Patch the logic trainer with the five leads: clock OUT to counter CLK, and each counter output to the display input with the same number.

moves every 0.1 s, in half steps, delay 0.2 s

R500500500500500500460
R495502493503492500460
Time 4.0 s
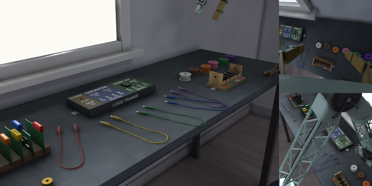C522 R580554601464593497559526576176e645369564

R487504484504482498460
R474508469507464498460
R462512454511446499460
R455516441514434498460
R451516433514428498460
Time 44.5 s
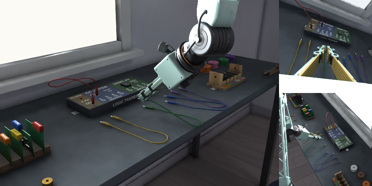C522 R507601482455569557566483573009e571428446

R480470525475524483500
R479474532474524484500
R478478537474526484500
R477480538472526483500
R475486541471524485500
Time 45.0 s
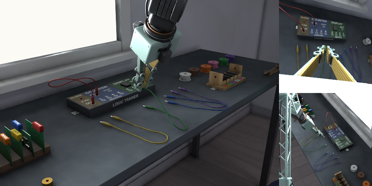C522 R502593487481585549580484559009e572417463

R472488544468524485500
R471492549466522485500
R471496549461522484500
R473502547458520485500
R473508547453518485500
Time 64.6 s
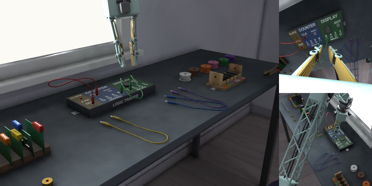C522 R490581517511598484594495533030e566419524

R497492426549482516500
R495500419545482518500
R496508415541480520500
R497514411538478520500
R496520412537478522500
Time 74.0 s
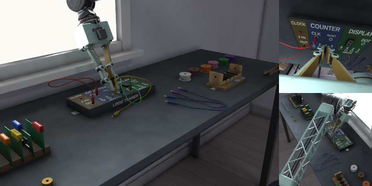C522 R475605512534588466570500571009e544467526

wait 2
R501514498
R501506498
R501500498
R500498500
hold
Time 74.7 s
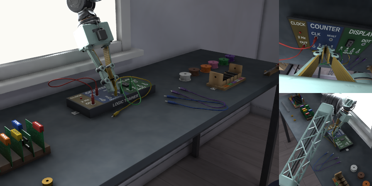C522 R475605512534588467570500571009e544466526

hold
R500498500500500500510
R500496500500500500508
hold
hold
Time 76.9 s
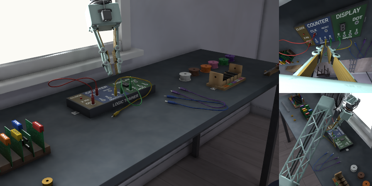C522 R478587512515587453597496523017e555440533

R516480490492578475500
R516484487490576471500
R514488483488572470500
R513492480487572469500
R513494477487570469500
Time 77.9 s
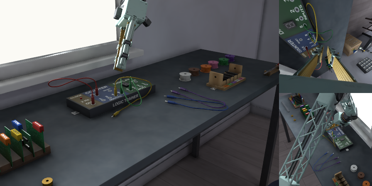C522 R484581503480577439532447422017e567421537

R504508470480564464500
R501512470479562463500
R498514473476562463500
R497516475475562464500
R497518475475560464500
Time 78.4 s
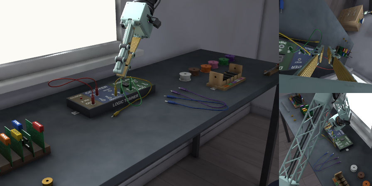C522 R485584495469574440464433435017e568418533

R494518475473560463500
R493520479472560465500
R492520484472560465500
R493524487469560465500
R492524488468560467500
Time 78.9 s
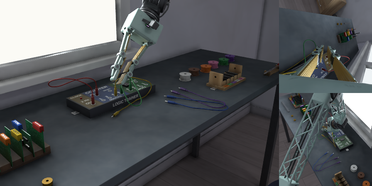C522 R483590488459571443416446495017e565421528

R492526491466560465500
R492526494465560467500
R494526498465558470500
R494528501470548473500
R496528502478536480500
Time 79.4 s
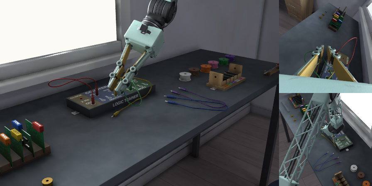C522 R481596486450568446417479551017e561426526

R499528502487522487500
R503526502494510495500
R503520502
R502514501501500498500
R500508500501500498500
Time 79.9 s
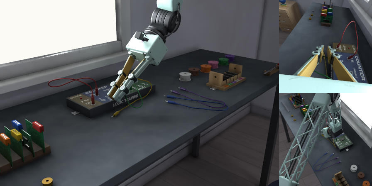C522 R481603486446566448430500572017e558433525

R500504500
hold
hold
hold
hold
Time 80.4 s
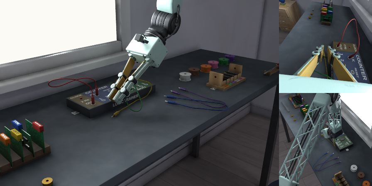C522 R481605486447567448430500572017e557434525

R504514501500500500506
R506528502
R506542502
R506544502
R506536502
R503526502
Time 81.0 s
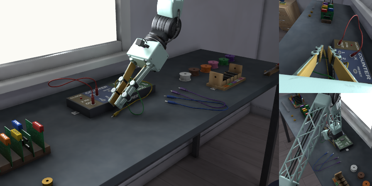C522 R482610487447567448430500572023e555439526

hold
R502504501
hold
hold
hold
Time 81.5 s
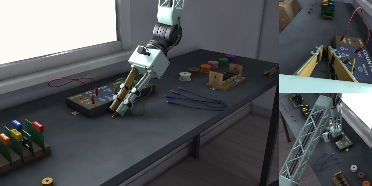C522 R483616487446567448430500572023e552444527

R500502500500500500490
R500502500500500500490
R500502500500500500490
R500500500500500500487
hold
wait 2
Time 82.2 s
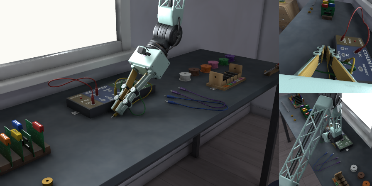C522 R483616487447567448430500572010e552444527

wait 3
R499492494
R500486487
R507480472
R517480460
R527484450500498500500
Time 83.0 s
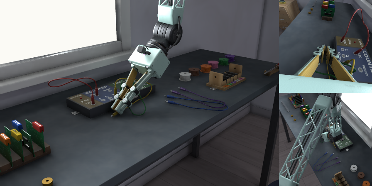C522 R483615486446567448430500572009e553443526

R534492448500492500500
R538496446500480500500
R541494448498468499500
R543490452497456498500
R539490457497448498500
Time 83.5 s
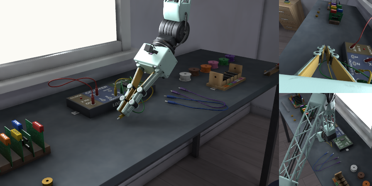C522 R490611473449567446426499568009e554438517

R537490463498444499500
R537492470498442499500
R537492473498442499500
R538492472497440498500
R542492470498438499500
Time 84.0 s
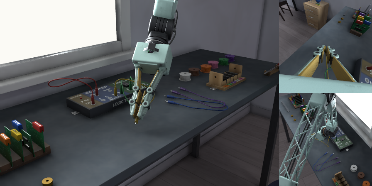C522 R501608461478567429404499528009e554438517

R545492467498434499500
R549490465501428498500
R552490464501426498500
R554488464501424498500
R558488469500424497500
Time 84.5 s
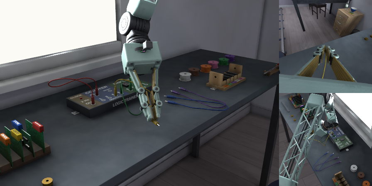C522 R513606452522567429405499469009e550445509

R560488476500424497500
R562490490500424497500
R562490506501424498500
R557496525501422498500
R550498540503422500500
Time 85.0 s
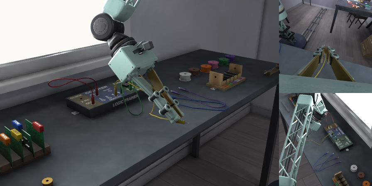C522 R528602445562567460447499415009e548452487

R537500550504422498500
R523502557504422498500
R508508563506422499500
R494510565504426501500
R483512563504436501500
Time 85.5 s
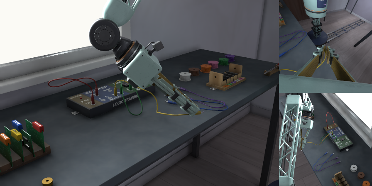C522 R541602457573567513520498402009e552453463

R476514562503448502500
R473520560503464502500
R471524559503478502500
R474532551502488501500
R478538541
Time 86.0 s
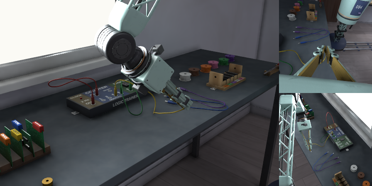C522 R537605472560567544560499420009e554454456

R483538528
R490534515
R497522507
R498510503500498503500
R499504502
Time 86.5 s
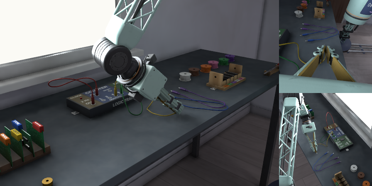C522 R532614481558566547563499423009e549462460

hold
hold
R500500500500500500520
hold
hold
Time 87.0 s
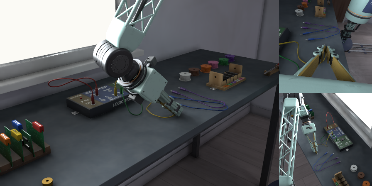C522 R532616481557567547564500423009e549463460

hold
hold
hold
hold
hold
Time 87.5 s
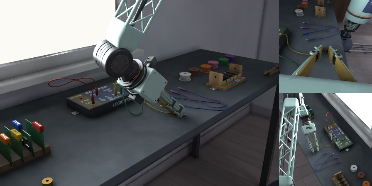C522 R532616481557567548564500423030e549463460

R499492502500510500500
R499482502500522500500
R493474505499536502500
R492472507499548502500
R490474510498554499500
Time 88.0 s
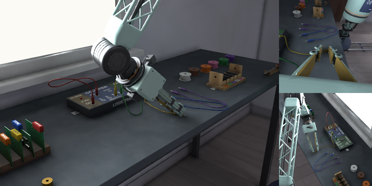C522 R532614482560567543558500419030e549462463

R488478508498554499500
R488484508498554499500
R488488508497554500500
R490494510497554500500
R493498509498554499500
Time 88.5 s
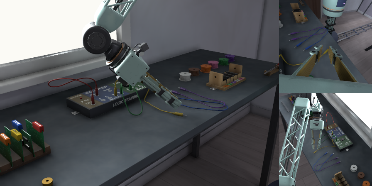C522 R529608483572568512516501401030e545461483

R495500506498548499500
R496500505497538500500
R499500502499524502500
R499502502499512502500
hold
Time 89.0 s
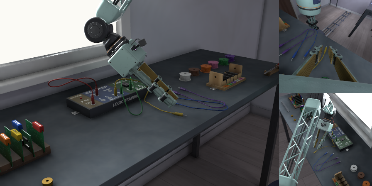C522 R527607485571568480472500404030e544460503

hold
hold
hold
R507510501500506500500
R513522500500510500500
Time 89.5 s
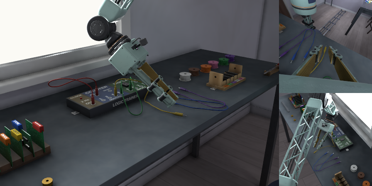C522 R527607485569568476467500405030e545459505

R517532498500514500500
R516534492500516500500
R515528494500512500500
R508520496
hold
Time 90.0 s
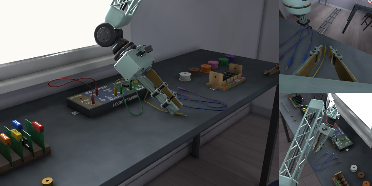C522 R531615484566568468457500410030e544461509

hold
hold
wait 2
R500502500500500500490
R500502500500500500490
R500502500500500500490
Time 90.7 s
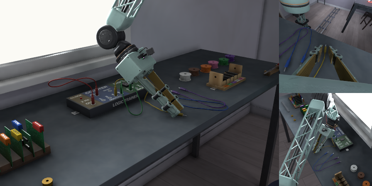C522 R532616484566568468457500410030e544462509

R500502500500500500479
hold
hold
hold
hold
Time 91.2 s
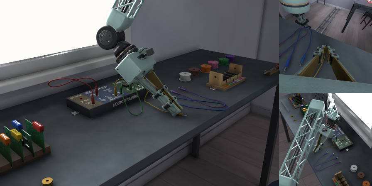C522 R532616484566568468457500410009e544462509

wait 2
R503492500498496503500
R506482499494490508500
R509468502490472515500
R511458506490452522500
R516452512491434524500
R518450519491424524500
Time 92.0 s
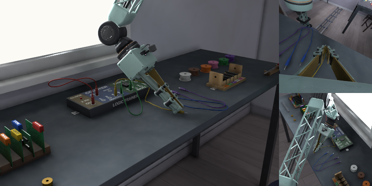C522 R533613484565571471466493406009e546456507

R516452525489424520500
R513452536489426517500
R505454545487430513500
R498454550483438512500
R488458554478448511500
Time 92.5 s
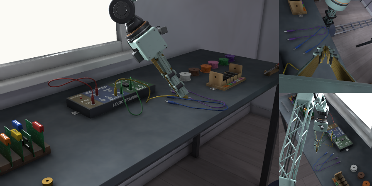C522 R537600490556583501531480407009e556433494

R478458559476456511500
R469462562472466513500
R462464564469476513500
R454470563463484517500
R448476558461490520500
